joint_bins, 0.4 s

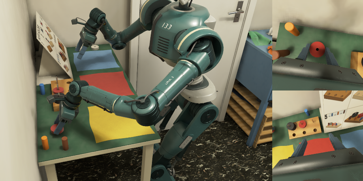R joints 32 35 -17 129 -142 115 38, 450 -241 965, 49 0 -87, 0 -100 0, 75. L joints 64 29 -79 84 -135 67 55, 598 120 814, 49 -6 -87, -9 -100 1, 51. Torso joints 367. Base. Camera 572 1035 1583, -27 -79 -55, -95 30 4

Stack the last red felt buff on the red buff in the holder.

128 128 128 128 128 128 128 174 142 127 135 139 138 149 129 109 128 128 128 128
